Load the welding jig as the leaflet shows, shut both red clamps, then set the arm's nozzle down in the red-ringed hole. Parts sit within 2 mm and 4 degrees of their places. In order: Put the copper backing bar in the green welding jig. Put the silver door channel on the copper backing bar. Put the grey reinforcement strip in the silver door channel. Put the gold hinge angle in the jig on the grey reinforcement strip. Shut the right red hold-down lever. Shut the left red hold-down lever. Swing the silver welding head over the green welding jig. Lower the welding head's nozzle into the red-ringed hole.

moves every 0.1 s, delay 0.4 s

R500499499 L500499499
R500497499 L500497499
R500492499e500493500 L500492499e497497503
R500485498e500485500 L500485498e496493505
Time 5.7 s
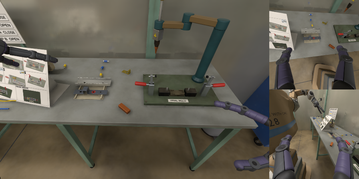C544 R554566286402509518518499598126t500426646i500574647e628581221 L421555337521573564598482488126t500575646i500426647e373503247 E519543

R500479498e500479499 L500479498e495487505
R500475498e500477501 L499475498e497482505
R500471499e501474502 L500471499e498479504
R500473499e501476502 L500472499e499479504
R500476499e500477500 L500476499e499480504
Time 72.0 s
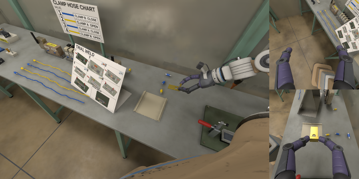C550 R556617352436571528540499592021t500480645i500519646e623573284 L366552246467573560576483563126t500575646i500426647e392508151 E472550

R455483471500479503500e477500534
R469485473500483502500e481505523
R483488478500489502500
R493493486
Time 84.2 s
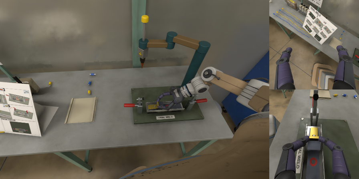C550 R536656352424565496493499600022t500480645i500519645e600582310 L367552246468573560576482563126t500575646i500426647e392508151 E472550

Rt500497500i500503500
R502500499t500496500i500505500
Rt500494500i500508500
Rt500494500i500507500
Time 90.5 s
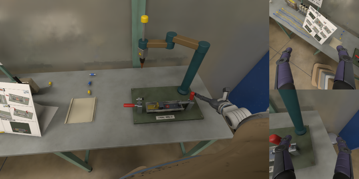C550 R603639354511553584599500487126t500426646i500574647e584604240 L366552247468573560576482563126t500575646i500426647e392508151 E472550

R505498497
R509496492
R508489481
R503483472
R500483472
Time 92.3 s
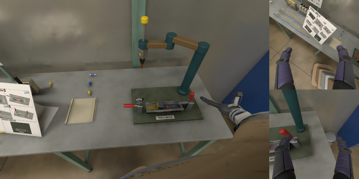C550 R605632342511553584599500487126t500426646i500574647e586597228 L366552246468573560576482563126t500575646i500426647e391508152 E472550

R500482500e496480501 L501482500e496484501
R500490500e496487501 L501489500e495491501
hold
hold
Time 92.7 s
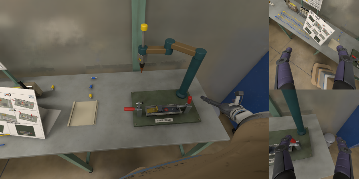C550 R606631342511553584599500487126t500426646i500574647e586596228 L366551247468573560576482563126t500575646i500426647e390508152 E472550

hold
hold
hold
B500504500
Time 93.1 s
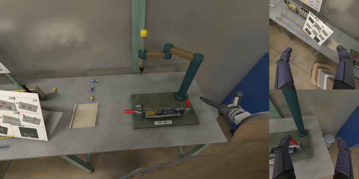C550 R605632342511553584599500487126t500426646i500574647e585598229 L367552247468573560576482563126t500575646i500426647e389512153 E472550

B501511500
B503520500
B504530499
L495501499 B505539499
B506547499
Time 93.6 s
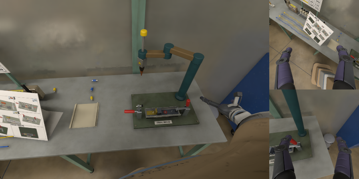C550 R605632342511553584599500487126t500426646i500574647e584598228 L366552246468573560576483563126t500575646i500426647e388511152 E472550

B507554499
R500499500 B507560499
B507563499
B508566499
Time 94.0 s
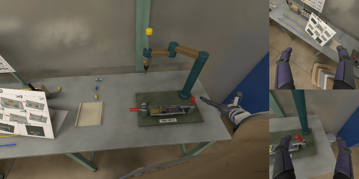C550 R605632342511553584599500487126t500426646i500574647e583598228 L366552246467573560576483563126t500575646i500426647e388512152 E472550

B508566499
B508567499
B508562499
B507559499
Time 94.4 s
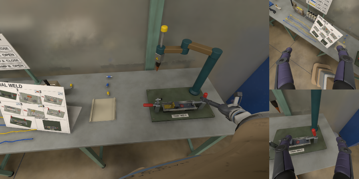C550 R605632342511553584599500487126t500426646i500574647e584598228 L366552247467573560576483563126t500575646i500426647e388511152 E472550

B507555499
B506549500
B505541500
B504534499
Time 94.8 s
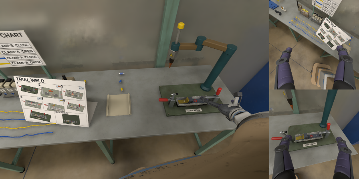C550 R606632342511553584599500487126t500426646i500574647e585598229 L366553247468573560576482563126t500575646i500426647e389511153 E472550

B503524499
B502514500
hold
hold
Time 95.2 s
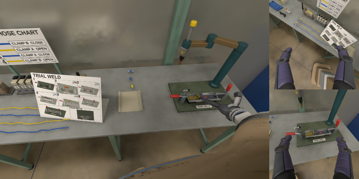C550 R606632343511553584599500487126t500426646i500574647e586598229 L367553247468573560576482563126t500575646i500426647e390511153 E472550

hold
hold
hold
hold
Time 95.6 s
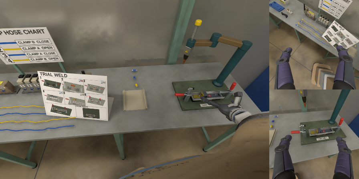C550 R606632343511553584599500487126t500426646i500574647e586598229 L367552247468573560576482563126t500575646i500426647e390511153 E472550

hold
hold
R494506502500496500500
R484513503500491500500
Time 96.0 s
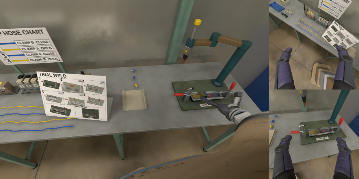C550 R605632342511553584599500487126t500426646i500574647e584598228 L366552247468573560576482563126t500575646i500426647e388512152 E472550

R472522506500489500500
R462528510500488500500
R457533513500489500500
R457534514500490500500
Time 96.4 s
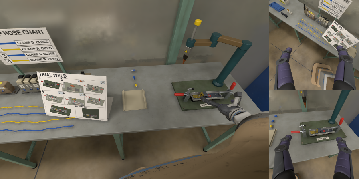C550 R605632342511553584599500487126t500426646i500574647e585598229 L366552247468573560576482563126t500575646i500426647e389512153 E472550

R458535516500491501500
R459535518499491501500
R462534520499491500500
R465534523499491500500
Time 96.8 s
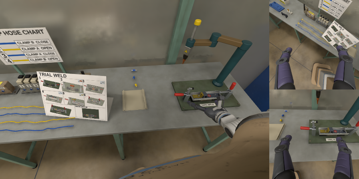C550 R590644346496553585600500505126t500426646i500574647e581601232 L366552247468573560576482563126t500575646i500426647e389511153 E472550

R468534528500491500500
R472534533500491500500
R480528534499494500500
R486523533
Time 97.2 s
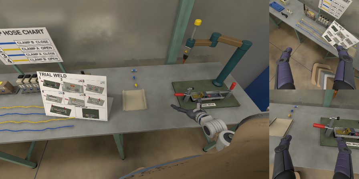C550 R572659353485553584598500517126t500426646i500574647e575607241 L366552247468573560576482563126t500575646i500426647e389511153 E472550

R490518529
R492512524
R496496515
R499481507
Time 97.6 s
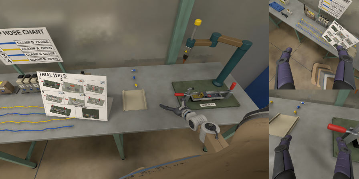C550 R561671364476552582596500528126t500426646i500574647e573611259 L366552247468573560576482563126t500575646i500426647e389512152 E472550

R504470501
R510463501
R518463502
R525467503
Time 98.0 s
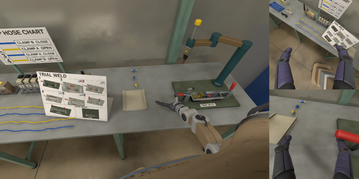C550 R556677376475553581596500529126t500426646i500574647e571611271 L366552246468573560576482563126t500575646i500426647e389512152 E472550

R526477503i500501498
R524485503i500502498
R522490502
R518493501i500505498
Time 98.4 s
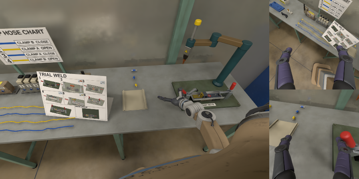C550 R560664377476553581596501528126t500426646i500573647e574611267 L366552246468573560576482563126t500575646i500426647e389511152 E472550

R513495500
hold
Ri500500501
Ri500499501
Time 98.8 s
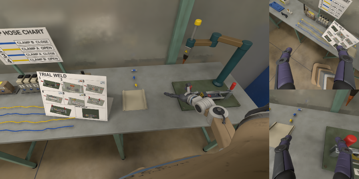C550 R568658378476553581596500529126t500426646i500571647e580609267 L366552247468573560576482563126t500575646i500426647e389511152 E472550

hold
hold
R500499499
hold
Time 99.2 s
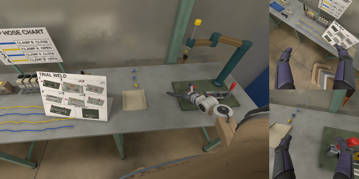C550 R572657378476553581596500529126t500426646i500575646e582609267 L366552247468573560576482563126t500575646i500426647e389511152 E472550

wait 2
R497497495
R494494489
R498487477
R505479468t500505500i500494500
R510471465501502500500t500513500i500488500
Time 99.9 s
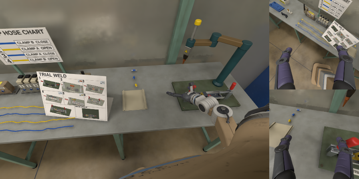C550 R571657378476553581596500529126t500426646i500574646e582609267 L366552247468573560576482563126t500575646i500426647e389511152 E472550

R512466472502504501500t500512500i500488500
R513458489502507501500t500510500i500489500
R514452505502510501500t500507500i500489500
R513450519502510501500t500505500i500489500
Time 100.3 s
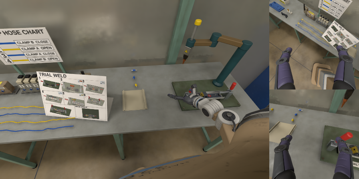C550 R571652370476553581596500529126t500427646i500573647e582609258 L366552246468573560576482563126t500575646i500426647e389511152 E472550

R512452527502509501500t500505500i500489500
R511454531502508500500t500506500i500489500e515499536
R511455533502507500500t500507500i500489500
R510456535502507500500t500508500i500489500
